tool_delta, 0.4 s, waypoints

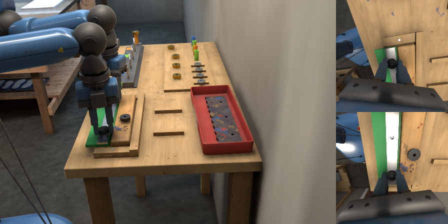R -181 443 738, 0 100 0, 98 0 20, 25. L -184 443 919, 0 100 0, 94 0 -33, 27. Base. Camera 492, -2 48 88, 100 4 0

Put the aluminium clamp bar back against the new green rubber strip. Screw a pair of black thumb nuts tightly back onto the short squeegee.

R500500499500500605475 L500500499500500604473 B500500500
